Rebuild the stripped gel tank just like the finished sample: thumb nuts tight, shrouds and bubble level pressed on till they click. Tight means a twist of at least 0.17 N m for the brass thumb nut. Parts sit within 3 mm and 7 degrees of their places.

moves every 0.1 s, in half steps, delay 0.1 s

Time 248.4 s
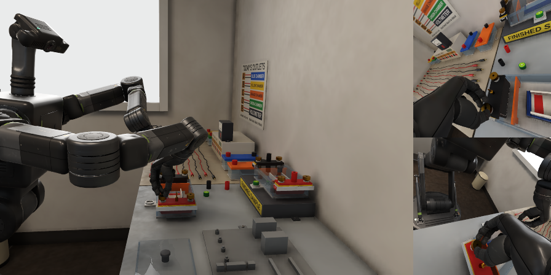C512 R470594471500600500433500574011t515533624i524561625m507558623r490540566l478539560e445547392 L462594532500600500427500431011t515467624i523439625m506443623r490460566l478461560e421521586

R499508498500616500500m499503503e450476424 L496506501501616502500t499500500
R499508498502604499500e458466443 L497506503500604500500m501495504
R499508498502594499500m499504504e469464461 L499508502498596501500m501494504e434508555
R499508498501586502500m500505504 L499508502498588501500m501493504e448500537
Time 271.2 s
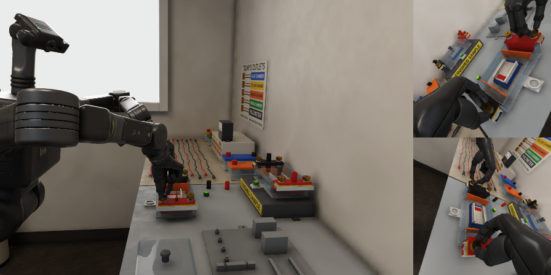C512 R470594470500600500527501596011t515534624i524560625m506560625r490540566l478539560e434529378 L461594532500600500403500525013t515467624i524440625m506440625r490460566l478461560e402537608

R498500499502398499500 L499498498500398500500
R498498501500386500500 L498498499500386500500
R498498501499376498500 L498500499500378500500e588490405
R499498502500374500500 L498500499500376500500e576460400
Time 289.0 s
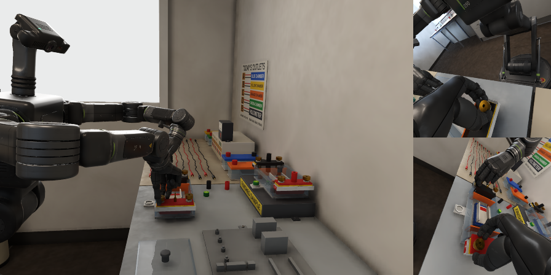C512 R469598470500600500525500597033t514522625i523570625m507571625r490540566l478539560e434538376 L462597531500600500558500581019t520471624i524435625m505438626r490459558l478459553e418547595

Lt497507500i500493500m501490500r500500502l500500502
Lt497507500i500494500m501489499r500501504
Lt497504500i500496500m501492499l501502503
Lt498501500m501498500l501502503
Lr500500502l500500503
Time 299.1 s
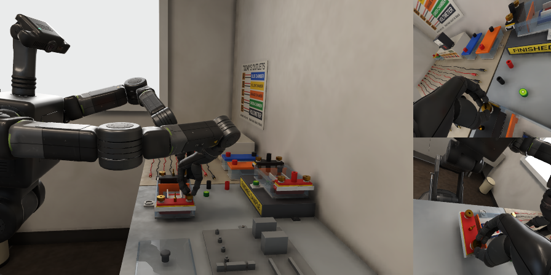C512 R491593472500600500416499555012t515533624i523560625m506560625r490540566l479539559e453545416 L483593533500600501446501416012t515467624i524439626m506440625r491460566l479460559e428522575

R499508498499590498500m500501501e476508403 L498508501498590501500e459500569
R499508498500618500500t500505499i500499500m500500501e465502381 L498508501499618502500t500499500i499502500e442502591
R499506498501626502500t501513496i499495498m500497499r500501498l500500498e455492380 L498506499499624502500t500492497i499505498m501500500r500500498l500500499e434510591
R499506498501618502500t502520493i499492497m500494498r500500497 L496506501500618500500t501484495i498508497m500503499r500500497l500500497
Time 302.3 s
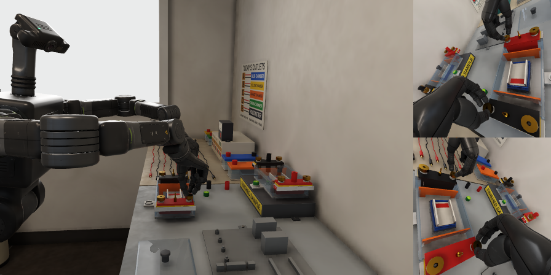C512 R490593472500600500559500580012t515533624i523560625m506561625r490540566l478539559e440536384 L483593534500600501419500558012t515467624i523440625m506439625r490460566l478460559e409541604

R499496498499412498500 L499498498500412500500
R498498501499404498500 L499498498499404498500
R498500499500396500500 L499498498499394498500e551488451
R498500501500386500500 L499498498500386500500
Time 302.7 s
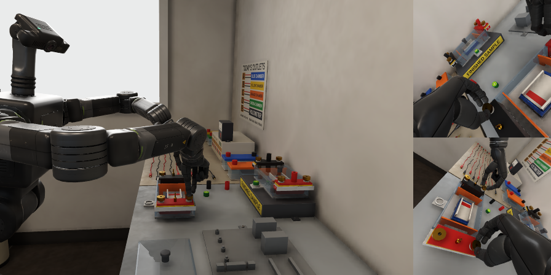C512 R490592472500600500504500600012t515533624i523560625m506561625r490540566l478539559e443542387 L483593534500600500400500502012t515467624i523440625m506439625r490460566l478460559e412536600

R500498500500380500500 L500496500500380500500
R499498502500374500500 L500498500500374500500e572500408
R499500502500384500500 L498500499502382499500
R497506503500422500500 L498506499502422501500
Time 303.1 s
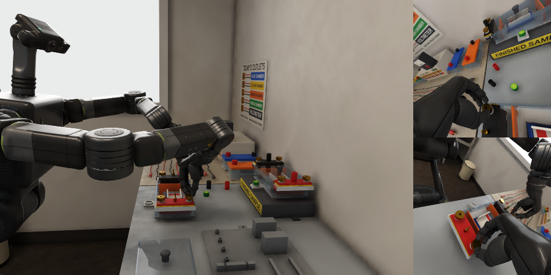C512 R491593472500600500432499573012t515533624i523560625m506561625r490540566l478539559e451547405 L483593533501600499428500431012t515467624i523440625m506439625r490460566l478460559e424535587

R498510499499476498500e506498529 L496510499501476502500
R497508497498544499500e489500453 L496510499501544502500
R499508496498594499500i501501501e475504401 L494510500501594502500
R499508496498622499500i501502501e462506378 L496508499501622502500m501499502
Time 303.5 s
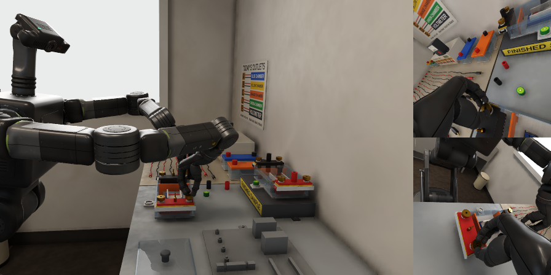C512 R490593473500600501428499569011t514533624i523558624m506561625r490540566l478539559e453546412 L483593533501600501432501427011t515467624i523440625m506441624r490460566l478460559e428536581

R499508498498626501500e456496384 L496508501499626502500
R499508498500622500500t501501500i501504501e457480402 L498508501499622502500t499500500
R498506501502614499500i501505502e461446424 L498508501499614502500m501496503
R498506499501604498500t502501500e467422449 L498508501498604501500
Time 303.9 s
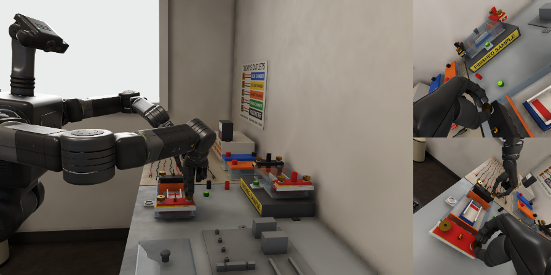C512 R490593472500600499499501600011t514533624i524557624m506561625r490540566l478539559e445545392 L483593534500600501400500498011t516467624i523440625m506443623r490460566l478460559e415536597

R498506499502590499500i500506502 L496508501498590501500m501495504e469520529
R496504501502582499500 L498506501498582501500t498500500m500494504
R494504502500578500500e492450502 L498508501498578501500m500493504
R492504502500576500500i500498499e498446517 L499508502498578501500m500492504
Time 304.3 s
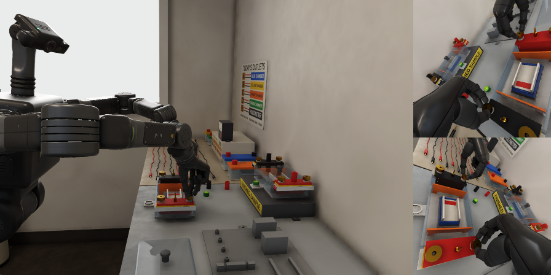C512 R491594472500600500555500583013t513533624i524563626m506561625r490540566l478539559e440532385 L483593533500600501416500554011t515467624i523440625m506443624r490460566l478460559e409538603

R495504504502576499500t503501500e504458524 L499508502498578501500t499499500m501491504e503514497
R495504504502580499500t504500500i500497499 L501508502500580500500m501490504e524526481
R495504505502592499500 L501508502500592500500e537534469
R497504503502604499500 L502508501501604502500m501489505e553536450
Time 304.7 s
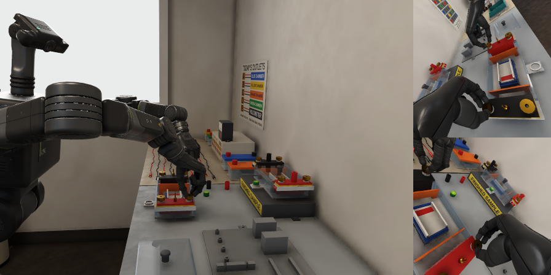C512 R490594472499600500589501545012t513533624i524561625m506561625r490540566l478539559e441524389 L483593534500600501453499588010t514466624i523440625m506443624r490460566l478460559e411541602

R497504505501616498500t505501501 L502508501499616502500e566528430
R497504505499622498500 L502508499499624502500t500501500m500488505e577518409
R497504505499626498500m501499500 L499508498498628501500t501501500m500487505e581510393
R499504502500622500500t505501500 L499508496498624501500e574502384
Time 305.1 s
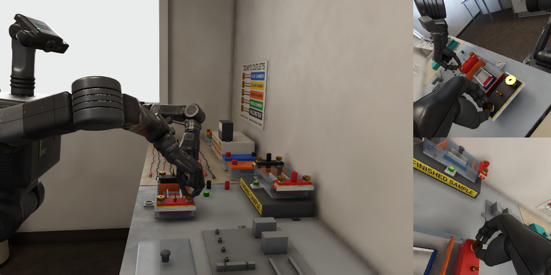C512 R490594472500600500596500472012t514533625i524561625m506561625r490540566l478539559e447522403 L483593534500600501526499597011t514466624i524439625m506442624r490460566l478460559e422546590

R499504502499586498500 L499508496499588502500m500487505
R499504502499542498500 Lm501487505
Rt505500500 Lm501486505
R499504502t505500500m499498499 L497508497500502500500m501486506
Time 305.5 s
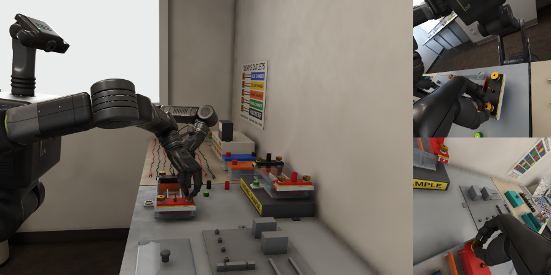C512 R490594472500600500572500430012t515534624i524561625m507561626r490540566l478539559e451523418 L483593534500600500568500573011t515467624i523439625m506442624r490460566l478460559e432545574

Ri499499500 Lm501485506
hold
Rt504499500
R499504502 Lm500485506
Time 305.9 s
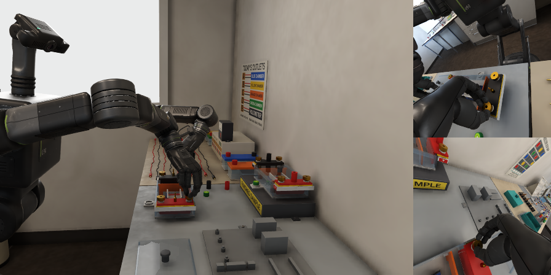C512 R490594472500600499572500430012t516534624i523561625m506561626r490540566l478539559e451523418 L483593534500600501568500573012t515467624i523440625m506441625r490460566l478460559e432545574

R499502502m500497499 L499508498m500484506
R499496502t502500500i500498500 L499502498
R499490502502488499500m501497499 L497496497500490500500
R500490500502448499500t499500500 L497498497499450498500m501485505
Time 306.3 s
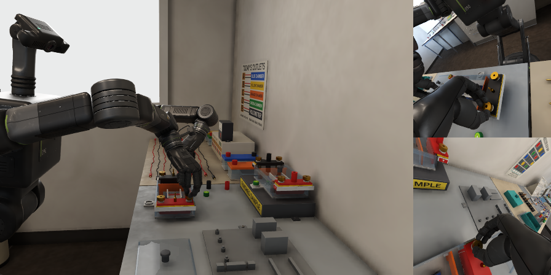C512 R490593473500600499572500430013t519533624i523561626m506562626r490540566l478539559e451523418 L483593534500600501568500573013t515467624i523440625m506439626r490460566l478460559e432545574

R498492501502406499500t497500501e480488418 L496500499499408498500m500496501e446504591
R496496499501382498500t496500500i500501500m500497499e472492398 L496496501498382499500m500510496
R494496500501376498500m500499500 L496494499498374499500m500513495
R497498497502380499500m500501501 L498496499498378499500
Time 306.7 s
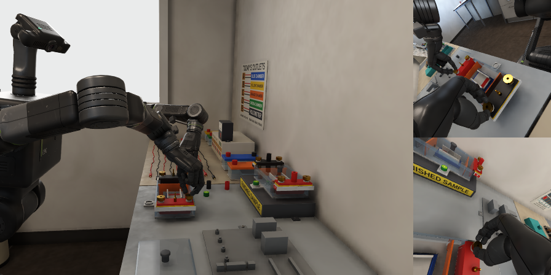C512 R490592473500600500598500483011t516533625i523559625m507558625r490540566l478539559e447521406 L483593534499600502516498599016t515467624i523440625m506433628r490460566l478460559e424545588

R499500496502386499500m500502501e465512418 L499496498497386497500e434466568
R499500496502398499500 L499496498497400497500
R499498498502412499500e479502462 L498496499498412499500e471472524
R499498498502422499500 L498496499498420499500e479462514
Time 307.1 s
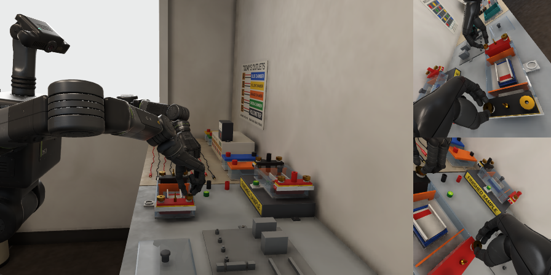C512 R490593472499600499589501546012t515533624i523560626m507560625r490540566l478539559e441523390 L483593534500600501453499588013t515467624i523440625m507439625r490460566l478460559e411540601

R502498499502424499500 L498498499498422501500
R499500498502424499500 L496498499500424500500e496478501
R500498500501422498500e510572491 L497498497500424500500e507516496
R498498501501418498500e518594504 L499498498499420498500
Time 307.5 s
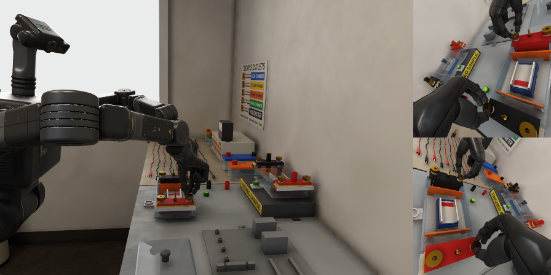C512 R490593472500600500550500587012t515533624i523560626m507560626r490540566l478539559e440527386 L482593534500600501412499548013t515467624i523440625m507439625r490460566l478460559e409534603

R498500499500408500500e525604524 L500500500500408500500
R499498498500396500500 L500498500500396500500
R499500498500386500500 L499498498500386500500
R501498502501378498500 L499498498502378499500
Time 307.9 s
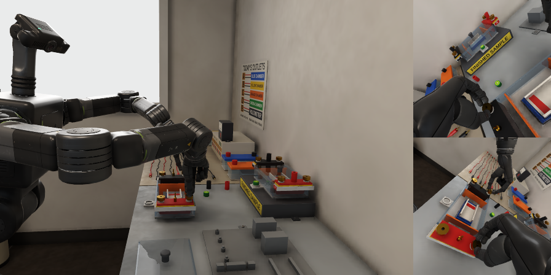C512 R491593472500600500490500600012t515533624i523560626m507560626r490540566l478539559e444544389 L483593534499600500401499488013t515467624i523440625m507439625r490460566l478460559e414536599

R499498502499374498500 L499498498502374499500
R497498503499378498500e540494630 L499498498502378499500
R496502501500414500500 L498504499500414500500
R498508501498464499500 L496510499501464502500
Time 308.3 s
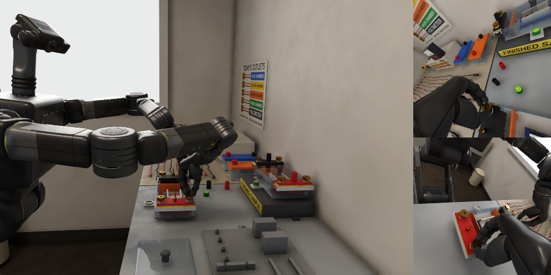C512 R491593472500600501422499563012t515533624i523560626m507560625r490540566l478539559e452547410 L483593533500600500439500421013t515467624i523440625m507439625r490460566l478460559e426537583

R497510497498532499500 L496510501501532502500
R497508497496586499500e478506413 L494510500501586502500
R499506496498618499500i501501500e465502381 L496510499501618502500
R499506498498624501500 L496508499501624502500m500498502
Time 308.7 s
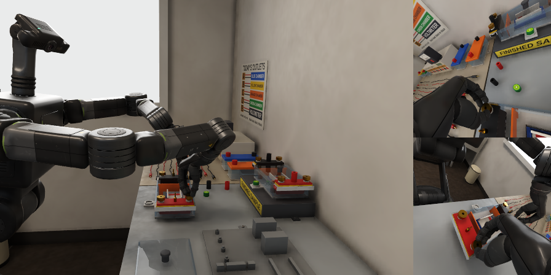C512 R490593472500600500440500580011t514533624i523559625m507560626r490540566l478539559e451547408 L483593533501600500421501439012t515467624i523440625m506442624r490460566l478460559e426537585

R500506500500620500500 L498506501499620502500
R500506500502612499500t501501500i500503501e459474420 L498506501499612502500t499499500m500495503e440510562
R498504501501602498500 L498506501498602501500m500494504
R498504499502594499500t502501500i500504501m499500499 L498506501498594501500m500493504
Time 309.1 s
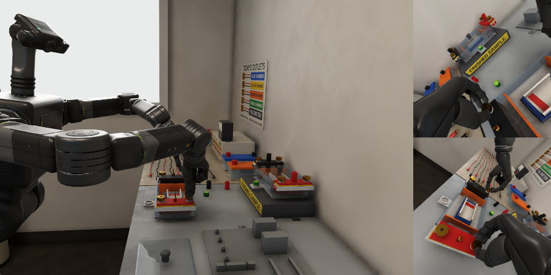C512 R491594472500600499512501599012t514533624i524560625m507561626r490540566l478539559e444545389 L483594533499600501400499510011t515467624i523440625m506443623r490460566l478460559e414538599

R496504501502588499500i500502501 L499506502498590501500m500492505
R494504502500586500500 L501506502498588501500
R494504502500588500500 L501506502498588501500m501491505
R495504504502588499500t504501501i500499500 L501508502498588501500m501489505e514518490
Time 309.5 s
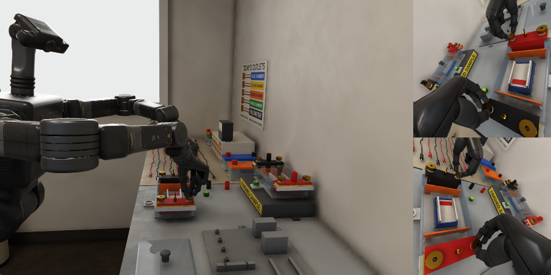C512 R490594472500600499564501577013t513533624i524563626m506561625r490540566l478539559e440538384 L483593533499600501422499563010t515467624i523440625m506444624r490460566l478460559e409540603

R497504503501592498500i500498500m501500501 L502508501498594501500m501488505e525520479
R497504505501600498500 L502508501498602501500m501487505e541526462
R497504505500608500500i500497499 L502508499498610501500e556530445
R497504505502618499500t505501500m500499500 L502508499498618501500m501486506e571524425
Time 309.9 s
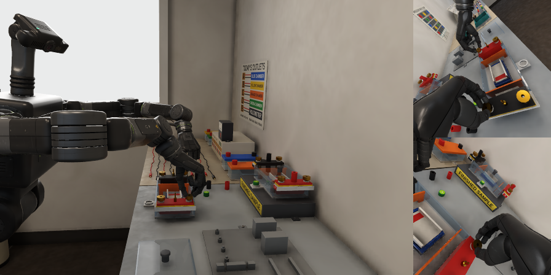C512 R490594472500600500597500525013t514533625i524562626m506561626r490540566l478539559e443535389 L483593534500600501473499596010t515466624i523440625m506443624r490460566l478460559e413544600

R499504504499624498500 L503508497498624501500m501486506e578516404
R499504504499626498500i499498499 L503508497498628501500m501485506e579506387
R499502504499614498500 L501506496498616501500m501484506e569498388
R499496502499572498500t505501499e515494569 L501500496501574502500
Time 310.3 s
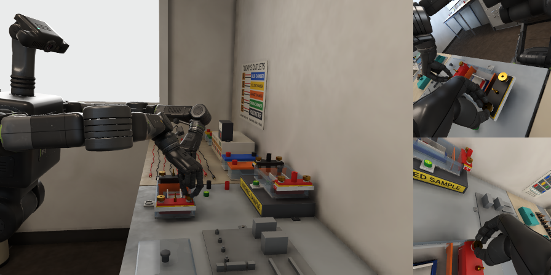C512 R490594472499600500585501448012t514533625i524560625m506561626r490540566l478539559e450534406 L483593534500600500551500586010t515466624i524440625m506443624r490460566l478460559e427546584

R499492502499516498500 L499494496500518500500m501483506
R499492502501452498500e489480461 L497496497500452500500
R496494501501404498500t500499500i500501500m500498499e479496417 L495500497499404498500
R496494499501380498500t497499501 L496496501499378498500m499508497
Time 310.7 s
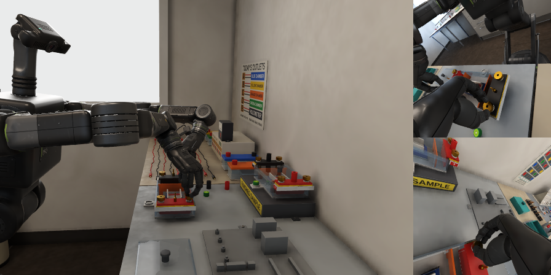C512 R491593473499600500585501447010t519534624i523559625m506561626r490540566l478539559e452533412 L483593534500600501552499585018t515466624i523440625m507427630r490460566l478460559e430546578

R496494499499374498500 L496494501499374498500m499512496e422490600
R498496499500376500500t497500500 L498494499498376499500m499512496
R499498496502382499500m500501500e459510420 L499496496497380497500e434446564
R499500496502396499500 L499498496497394497500e449422541
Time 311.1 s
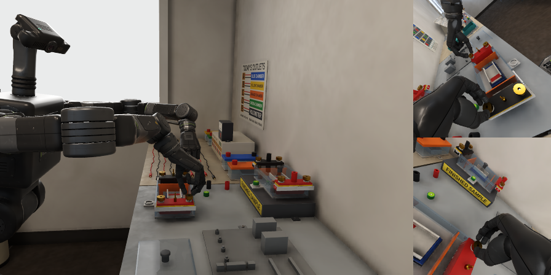C512 R490593473499600499597501526011t516534625i523560625m506559625r490540566l478539559e445534393 L483593534499600502473498596012t514466624i523440625m506438626r490460566l478460559e416544597

R501498498502410499500 L498496499497410497500
R501498498502418499500 L498498501498418499500e481434505
R502498499502422499500 L498498499498422501500
R500498500502422499500 L498498499498422501500e504476491
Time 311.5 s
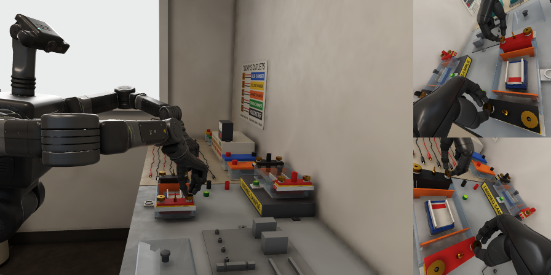C512 R490593472499600500565501576011t515534624i523560625m506560625r490540566l478539559e440535384 L483593534500600501423499564012t514466624i523440625m506439626r490460566l478460559e409531602

R498498501502420499500e509522512 L497498497500420500500
R498498499502414499500 L500498500499414498500e523502479
R500498500499408498500 L500496500499406498500
R498500501499400498500 L499498498499398498500m500502499e548490449
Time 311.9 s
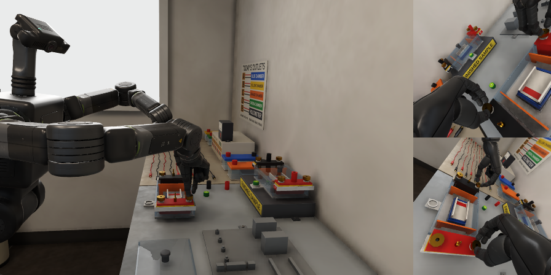C512 R490593472500600500517500598011t515534624i523560625m506560625r490540566l478539559e442540386 L483593534500600500401500516012t514466624i523440625m506439626r490460566l478460559e411527600

R499498502500388500500 L499496498500388500500m500501499
R498498501500378500500 L499496498500380500500
R498498501500372500500e543504627 L499498498500374500500e569496404
R498498501500386500500 L498498499502386499500
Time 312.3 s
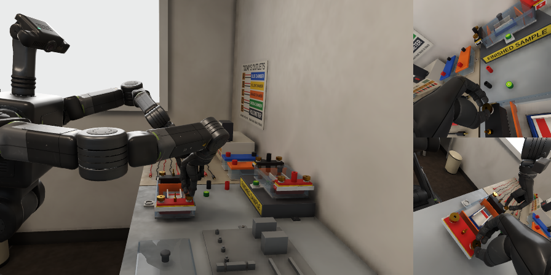C512 R491593472500600500446500584011t515534624i523560625m506560625r490540566l478539559e449545400 L483593533500600499417500445011t514466624i523440625m506440625r490460566l478460559e421526589

R498496501500430500500 L498498499502428501500
hold
hold
hold
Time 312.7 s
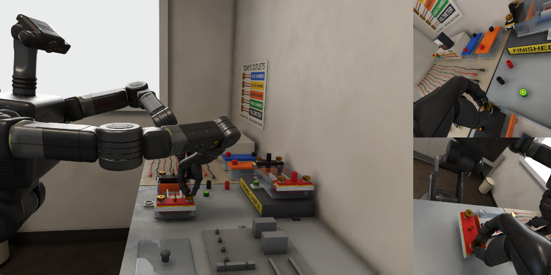C512 R491593472499600501416499555011t515534624i523560625m506560625r490540566l478539559e453545415 L483593533500600500447500415011t514466624i523440625m506440625r490460566l478460559e428526577

R498498501 L498498501
hold
hold
hold
hold
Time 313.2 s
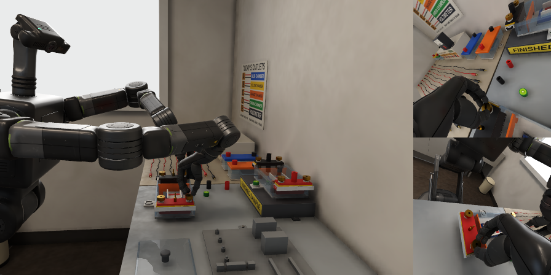C512 R491593472500600500417500555011t515534624i523560625m506560625r490540566l478539559e453545416 L483593533500600500446500416011t514466624i523440625m506440625r490460566l478460559e428526577

R498504501 L498504501
R498510501499506498500 L498510501500508500500
R498510501499546498500 L499512502500546500500
R498506499500590500500e476504405 L498508501498590501500m500499501e458498567
R498506499500618500500 L498506499498618501500m500497502e441498587
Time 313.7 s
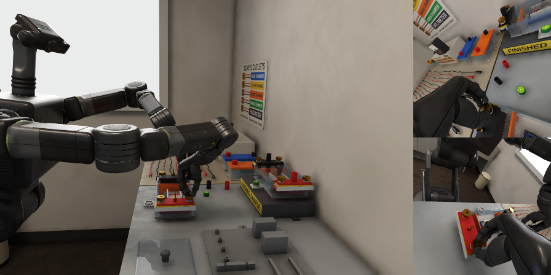C512 R490594473501600500427501568011t515533624i523559624m506561625r490540566l478539559e453546413 L483594534500600501433500426011t515467624i523440625m506442623r490460566l478460559e427526579

R498504499500626500500i501502501 L498506499500626500500m501496503
R498504501502618499500t501500500e457482402 L498506501500618500500
R498504501502610499500i501503502e461460424 L497506503500610500500m501495504e442508559
R498504501502598499500 L497506503498598501500m501494504
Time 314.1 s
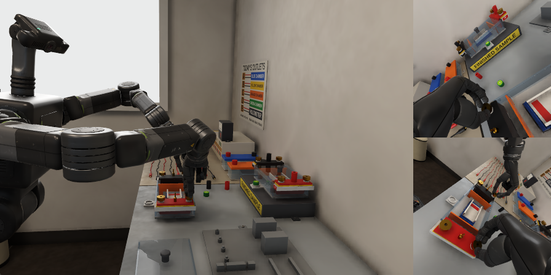C512 R490594472500600499497501600011t514533624i524559625m506561625r490540566l478539559e445544392 L483594533500600501400500495010t515467624i523440625m506443623r490460566l478460559e416527595

R496504499502588499500i500502501 L499508502498590501500m501493504e471506529
R494502502502580499500t503500500 L499508502498582501500m501492504
R494502502502576501500t503500501 L499508502500578500500m500491505
R494504502502578501500t504500501i500499500e499486502 L501508502500576500500m500490505e501548510
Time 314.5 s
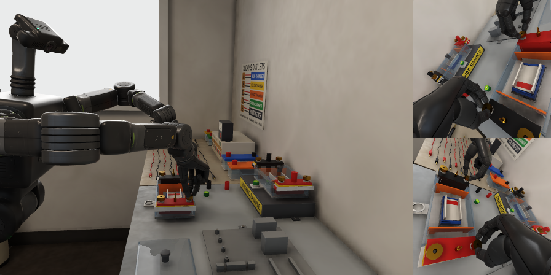C512 R490594472500600499552500586013t513533624i524562626m506561625r490540566l478539559e441535385 L483593533500600501414499551010t515467624i523440625m506444624r490460566l478460559e410527601

R497504503500578500500i500498499e506516507 L501508502500576500500m500489505e508572506
R497504505500578500500t505500500e514542515 L501508502498578501500t500501500m501488505e516586498
R497504505500590500500e524544533 L501508502498590501500t500501500m501487505e532596479
R497504503500604500500t505500500 L502508501499606502500e548580456
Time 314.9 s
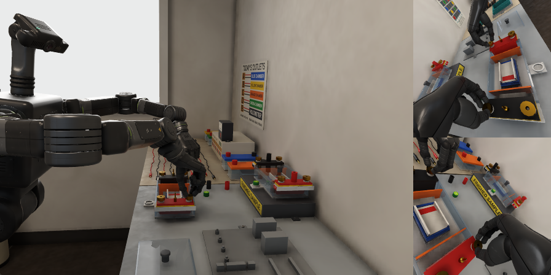C512 R490594472500600500587500549012t514533624i524561625m506561625r490540566l478539559e441536386 L483593534500600501449499586010t515466624i523440625m506443624r490460566l478460559e410538602

R499504502500616500500 L500508500501618502500m501486505e565552433
R499504504500622500500t505500501m500499500e544496600 L499508498501624502500e577524411
R499502504500626500500i499499500e541492611 L499508498501626502500t500499500m500486505e579506393
R497504505499628498500e534490617 L499510496499628502500m500486505e577496379
